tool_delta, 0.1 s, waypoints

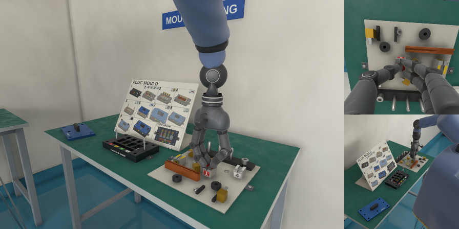R 116 299 565, 0 100 0, -77 0 64, 5, tips 0 -15 177, 15 12 178, -15 12 179. Base. Camera 1136, 0 26 97, 100 1 0

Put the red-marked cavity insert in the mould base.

R501522469500500500495t500519491i500486493m500486493 B500501500
